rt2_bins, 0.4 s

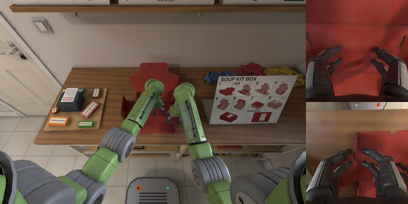R 456 -131 64, 0 1 -100, -1 100 1, 23, tips 18 -19 147, 18 20 147, -18 20 147, -18 -20 147. L 539 -9 18, 6 -1 -100, -1 100 -1, 79, tips 18 48 147, 18 -47 147, -18 -47 147, -18 48 147. Base. Head 0 55. Camera 100 1 752, 57 0 -82, 0 -100 0

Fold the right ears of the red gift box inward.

0 128 128 128 128 128 128 233 128 134 128 128 123 128 128 123 128 128 133 128 128 128 128 128 128 128 78 128 128 128 128 128 128 128 128 128 128 128 128 128 128 128 128 128
